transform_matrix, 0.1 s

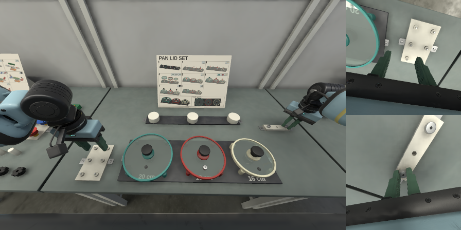R 555 -594 27, 0 0 -100, 78 63 0, 14. L 381 270 126, 0 0 -100, 2 100 0, 52. Base. Head 0 46. Camera 180 0 495, 70 0 -72, 0 -100 0
right matrix: -0.630 0.777 -0.001 0.555 0.777 0.630 0.000 -0.594 0.000 -0.001 -1.000 0.027; gripper: 0.014
left matrix: -1.000 0.016 -0.002 0.381 0.016 1.000 -0.001 0.270 0.002 -0.001 -1.000 0.126; gripper: 0.052
base: 0.000 0.000 0.000
head: -0.001 0.802

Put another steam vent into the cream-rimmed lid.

right matrix: -0.630 0.777 -0.001 0.555 0.777 0.630 0.000 -0.594 0.000 -0.001 -1.000 0.035; gripper: 0.000
